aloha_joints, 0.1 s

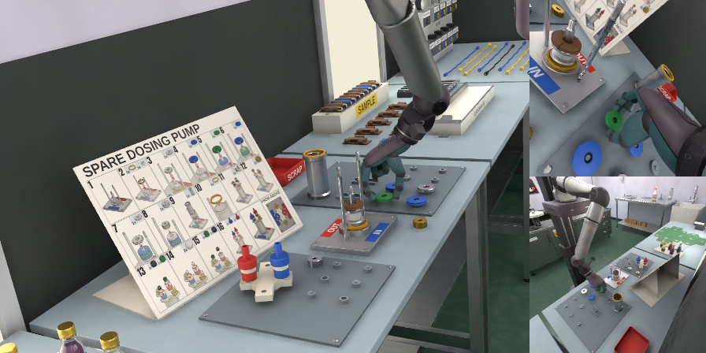R joints 2 100 -32 86 -36 -57 34, 481 -158 828, 1 -3 -100, 97 26 0, 36, tips 15 21 124, 24 72 125, 6 72 125, -10 43 56, -22 42 51. Torso joints 976. Base. Camera -12 1119 1369, 50 -80 -32, -86 -49 -13
[0.031, 1.744, -0.565, 1.500, -0.633, -0.995, 0.589, 0.37, 0.015, 0.021, 0.124, 0.024, 0.072, 0.125, 0.006, 0.072, 0.125, -0.010, 0.043, 0.056, -0.022, 0.042, 0.051, 0.976, 0.000, 0.000, 0.000]

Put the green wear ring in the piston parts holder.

[0.032, 1.752, -0.563, 1.492, -0.628, -0.993, 0.587, 0.22, 0.016, 0.033, 0.122, 0.024, 0.066, 0.124, 0.006, 0.067, 0.124, -0.010, 0.044, 0.056, -0.022, 0.042, 0.051, 0.976, 0.000, 0.000, 0.000]
